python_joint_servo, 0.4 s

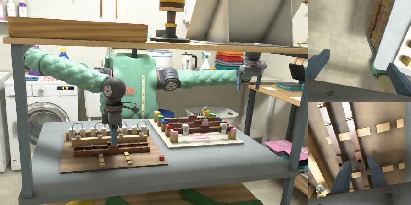R joints 116 41 -116 95 109 -80 -42, 829 -220 66, 0 0 -100, 100 0 0, 32. L joints 145 88 -116 119 106 -114 34, 516 565 208, 0 0 -100, 0 -100 0, 110. Torso joints 482. Base. Camera 1830 -345 500, -93 26 -26, 26 97 5
right.servo_j([2.029, 0.708, -2.021, 1.657, 1.904, -1.402, -0.729])
right.gripper.move(0.032)
left.servo_j([2.533, 1.538, -2.022, 2.070, 1.852, -1.996, 0.585])
left.gripper.move(0.110)
torso.move(0.482)
base.move(0.000, 0.000, 0.000)

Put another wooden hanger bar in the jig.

right.servo_j([1.990, 0.712, -2.025, 1.668, 1.868, -1.373, -0.717])
base.move(0.000, 0.000, -0.001)
